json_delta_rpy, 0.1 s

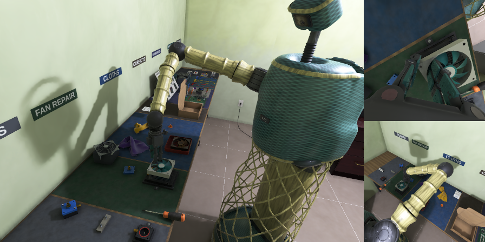R 678 -241 111, -1 7 -100, -15 99 7, 28. Base. Camera 941 659 858, -36 -80 -48, -92 38 6

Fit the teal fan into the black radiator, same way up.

{"arm": {"position": {"x": -0.3, "y": 0.1, "z": -1.9}, "grip": 0.00}}
